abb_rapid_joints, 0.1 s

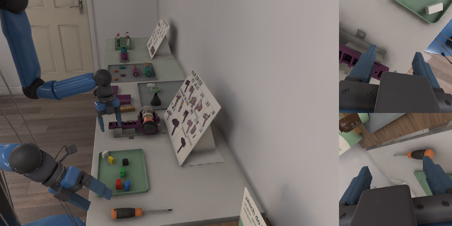R joints 29 -9 119 27 -75 71, 482 -325 167, 68 13 -72, -73 20 -66, 94. L joints -7 -4 113 0 -105 -53, 410 178 98, 7 -1 -100, -87 -50 -5, 67. Torso joints 793. Base. Camera 713 -945 802, -4 87 -49, 100 4 1
T_ROB_R: MoveAbsJ [29.1,-9.2,118.9,27.4,-75.0,71.1], vmax, fine, tool0;
T_ROB_R: g_MoveTo 94.0;
T_ROB_L: MoveAbsJ [-6.7,-4.4,113.2,0.2,-105.2,-53.3], vmax, fine, tool0;
T_ROB_L: g_MoveTo 66.8;
Set_torso [793.0];
Set_base [0.0,0.0,0.0];

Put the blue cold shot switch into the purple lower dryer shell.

T_ROB_R: MoveAbsJ [29.1,-9.6,119.5,27.4,-75.1,71.2], vmax, fine, tool0;
T_ROB_L: MoveAbsJ [-6.5,-4.8,113.7,0.3,-105.2,-53.5], vmax, fine, tool0;
Set_base [1.3,-0.7,0.0];
